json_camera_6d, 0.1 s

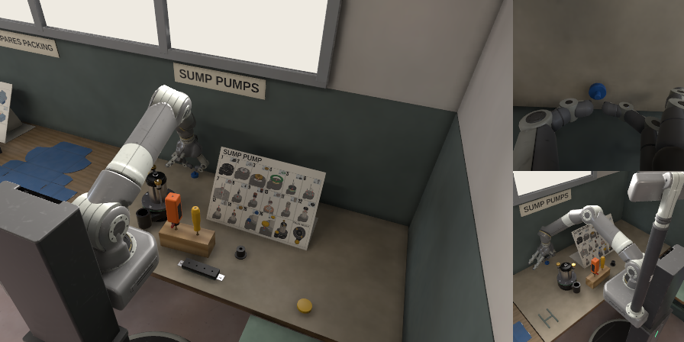R -290 -13 1661, 3 70 72, -93 -25 27, 13, tips 0 -20 157, 30 121 160, 0 16 159, -30 125 157. Base. Camera 1029, 4 -81 -59
{"arm": {"position": [-0.290, -0.013, 1.661], "rotation": [-0.369, 0.675, -0.639, -0.929, -0.248, 0.274], "gripper": 0.013, "thumb": [0.000, -0.020, 0.157], "index": [0.030, 0.121, 0.160], "middle": [0.000, 0.016, 0.159], "ring": [-0.030, 0.125, 0.157]}, "base": [0.000, 0.000, 0.000]}

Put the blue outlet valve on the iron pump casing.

{"arm": {"position": [-0.290, -0.005, 1.666], "rotation": [-0.369, 0.675, -0.639, -0.929, -0.248, 0.274], "gripper": 0.014, "thumb": [0.000, -0.020, 0.158], "index": [0.030, 0.125, 0.157], "middle": [0.000, 0.017, 0.160], "ring": [-0.030, 0.124, 0.157]}, "base": [0.000, 0.000, 0.000]}
